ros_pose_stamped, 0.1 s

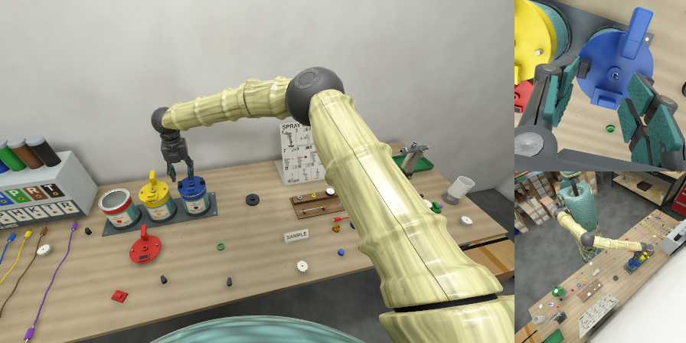R 766 288 214, 0 0 -100, 22 -97 0, 55. Base. Camera 132 1 817, 73 0 -68, -1 -100 0
pose: {position: {x: 0.7656, y: 0.2882, z: 0.2144}, orientation: {x: -0.994, y: -0.113, z: 0.000, w: 0.000}}
gripper: {position: 0.0549}
base: {forward: 0.0000, left: 0.0000, turn_left: 0.000}

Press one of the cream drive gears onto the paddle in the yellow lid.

pose: {position: {x: 0.7725, y: 0.2350, z: 0.2272}, orientation: {x: -0.994, y: -0.106, z: 0.002, w: 0.000}}
gripper: {position: 0.0601}
